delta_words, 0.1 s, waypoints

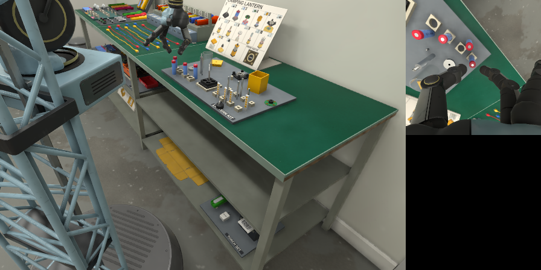R -120 376 1153, -7 100 2, -97 -7 24, 28, tips 0 -27 176, 30 126 155, 0 25 178, -30 126 155. Camera 1288, 1 60 80, 100 -2 0

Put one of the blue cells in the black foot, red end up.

R down 20 away 1 tipaway 0 close 1t500500500i500499500m500500500r500499500
